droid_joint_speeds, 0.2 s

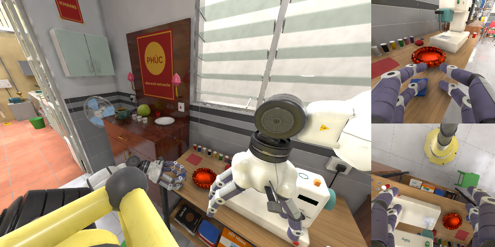R joints 112 3 -88 102 -68 88 155, 449 129 1071, 0 0 -100, -56 83 0, 202, tips 30 -117 235, 29 116 235, -29 116 235, -29 -116 235. L joints -35 38 36 119 -75 56 -151, 521 565 811, 70 -61 -37, -65 -76 0, 36, tips 29 31 234, 29 -31 235, -29 -31 235, -29 31 235. Torso joints 600. Camera 130 70 1500, 60 69 -41, 76 -65 0

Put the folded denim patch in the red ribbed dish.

[0.00, 0.00, 0.00, 0.00, 0.00, 0.00, 0.00, 0.00, 0.000, 0.000, 0.000, 0.000, 0.000, 0.000, 0.000, 0.000, 0.000, 0.000, 0.000, 0.000, -0.01, 0.01, 0.02, 0.02, 0.00, 0.00, 0.03, 0.82, 0.000, 0.007, 0.000, 0.000, 0.000, 0.000, 0.000, 0.000, 0.000, 0.000, 0.000, 0.000, 0.000]
